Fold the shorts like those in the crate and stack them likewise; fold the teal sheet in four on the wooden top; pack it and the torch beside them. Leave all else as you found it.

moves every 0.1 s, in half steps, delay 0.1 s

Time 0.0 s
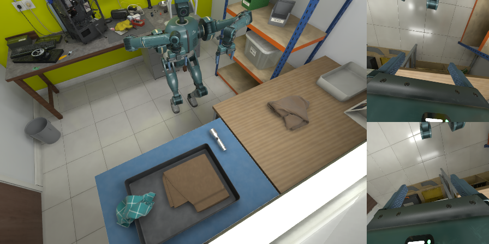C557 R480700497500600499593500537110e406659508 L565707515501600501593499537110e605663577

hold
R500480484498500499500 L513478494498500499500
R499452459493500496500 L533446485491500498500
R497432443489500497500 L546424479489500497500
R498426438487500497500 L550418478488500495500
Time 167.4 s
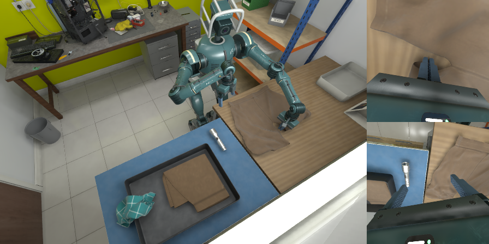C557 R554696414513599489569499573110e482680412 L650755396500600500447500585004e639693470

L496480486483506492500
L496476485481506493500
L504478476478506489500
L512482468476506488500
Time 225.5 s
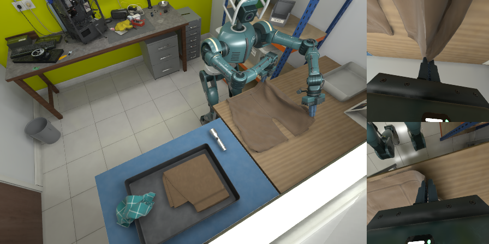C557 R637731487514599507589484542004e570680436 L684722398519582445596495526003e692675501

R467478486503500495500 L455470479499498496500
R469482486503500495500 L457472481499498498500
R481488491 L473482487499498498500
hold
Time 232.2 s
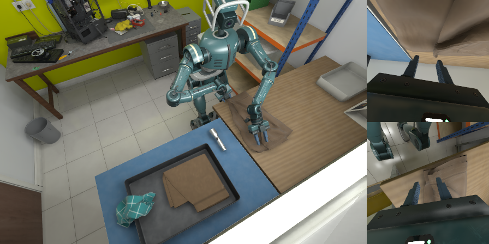C557 R568741454543588520580453538044e475692418 L608740364530569434594490533044e626686465

R485462490 L494456510
L499484502
R500500500
hold
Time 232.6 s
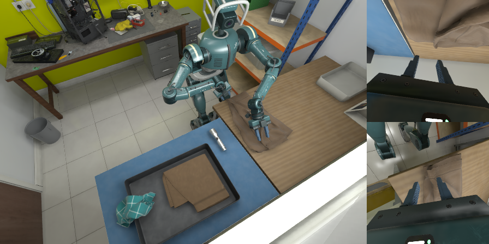C557 R566734453543588520580453538044e470687419 L607732366530569434594490533044e629681466

R498500499498498501503 L500496506500500500508
R489490489495492504500 L505476534507498504500
R479480477489488507506 L510450566515496508511
R476474471486486508500 L512436582518496512500e562444531
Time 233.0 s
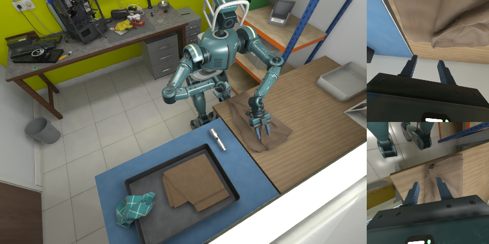C557 R564733451540589519579455542044e470687419 L608729371529572437594491533057e632679467

R476474473484484509508 L511438584520496511508
R476476471484482509500 L513440584522496511500
R476476471484482509503 L511438584522496513509
R474474472486484510500 L511436586522496513500
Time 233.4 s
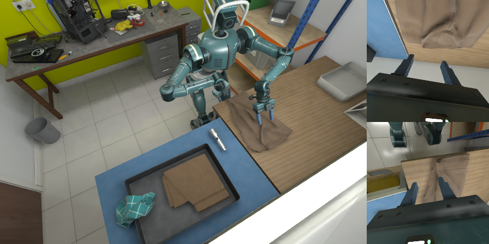C557 R559727445533594513575466556055e468682420 L611716389525582449593494535073e644669473

R474474472486484510503 L511438586522496511508
R475474470484484509500 L513438586522496511500e535462538
R476474471484484509503 L513438584520496511508e533466539
R476474471484484509500 L511436586520496511500e529468538
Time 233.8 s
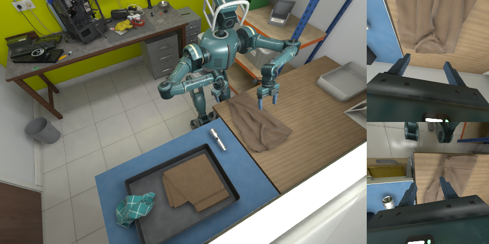C557 R553721439525597505570478568061e466678421 L613702407519591462593497538090e653661481

R476474471486484510500 L511438586522494511509e527472538
R476474471486484510500 L511436586522494513500e525472539
R475474470484484509505 L511436586522496513508
R476474471484484509500 L511438586522496511500e518464543
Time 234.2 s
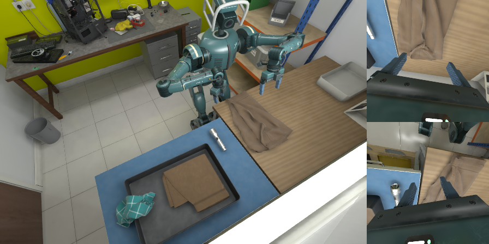C557 R548716433518598497562491578065e464675422 L615689425511596476591499541107e659655489

R476476473486486508500 L510442580519496509500e511448549
R485486483491490507500 L506462550512498507500e506460536
L501484518
R501500498500500500500 L501500502
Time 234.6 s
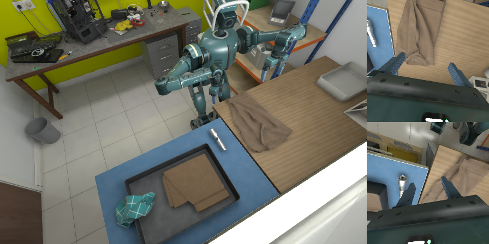C557 R544711428514599490555500583066e463673423 L617679438506599486590500543110e662647498

L500500500502500499500
hold
hold
L505528465498504499493
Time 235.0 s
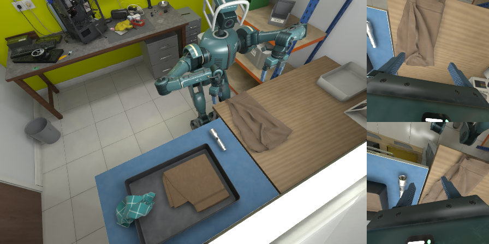C557 R544711428514598490555500583066e463673423 L617679438506599487590500543110e662647498

L510554431493506498486
L512566416493508498500
L513564418491510498491
L513562420491510498500
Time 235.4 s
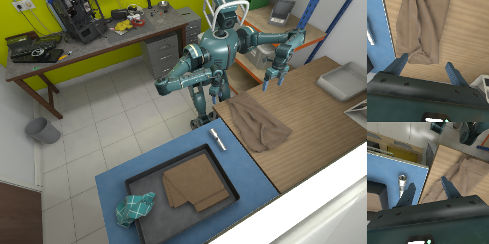C557 R544711428514598490555500583066e463673423 L619690424507598483593500538092e660651493

L513564418491508498492e483530467
L512564416491508498500
L513562418491510496493
L513564418491510496500
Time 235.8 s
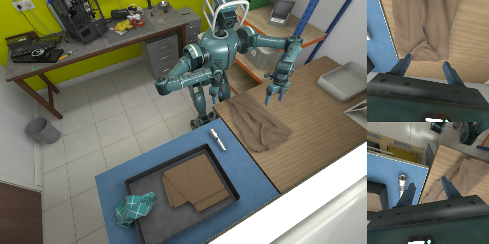C557 R544711428514598490555500583066e463673423 L622703407507597477595501532076e656658485

L513564418491508498493
L513564418491508498500
L512560424493508496500
L508538452495506497500
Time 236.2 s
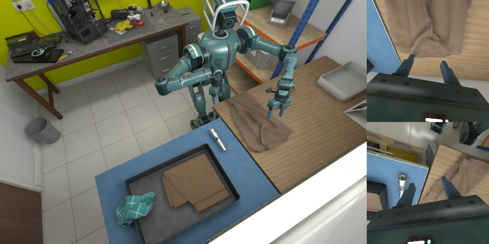C557 R544711428514598490555500583066e463673423 L624717390507596472597500525066e649667477

hold
L501500498
hold
hold
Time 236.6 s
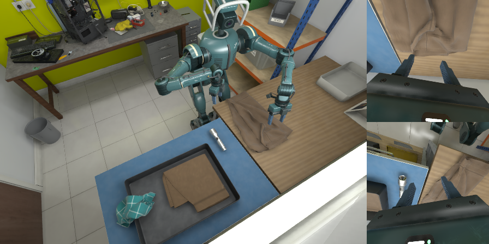C557 R544711428514598490555500583066e463673423 L625720386507595470597500523066e645671474

L501524487491498498495e502502499
L502546477484498496490e504516499
L503558472482498497500
L505556474482498497495
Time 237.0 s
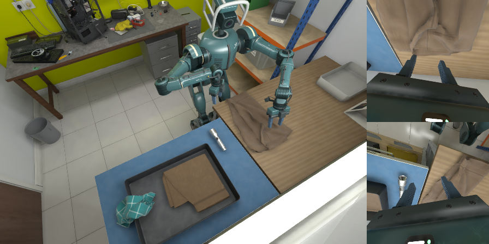C557 R544711428514598490555500583066e463673423 L625726383509593464597500524056e646672474

L505556474482496497500
L503554474484496494495
L503556472484498494500
L501552475484498496500
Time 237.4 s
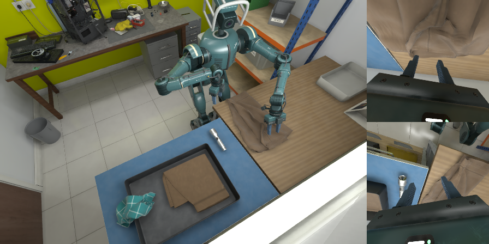C557 R544711428514598490555500583066e463673423 L626738377513587453597500526046e646679473

L502538485489498499500
L502522493
L501514498
L500514500
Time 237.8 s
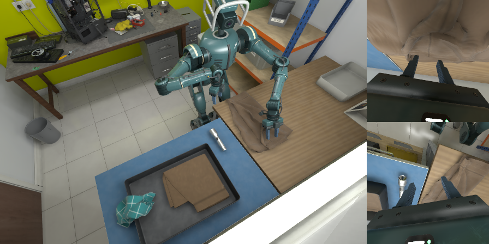C557 R544711428514598490555500583066e463673423 L626746374514584448596500527046e644685472

L501516502
L501516502
L500516500e495500495
L499514498e496498499
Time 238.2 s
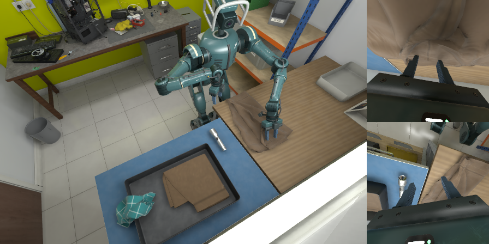C557 R544711428514598490555500583066e463673423 L626749375514584448596500527046e644687472

L500514500e498506499
L501516502
hold
hold
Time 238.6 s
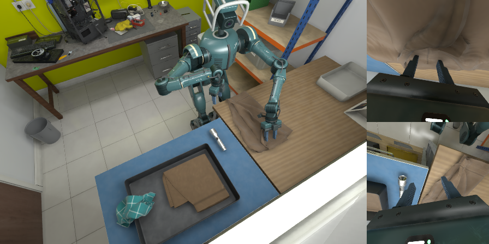C557 R544711428514598490555500583066e463673423 L627752374514584448596500527046e643688472

hold
L498504499
L497508497500500500490
L499506498500500500490
L500504500500500500490
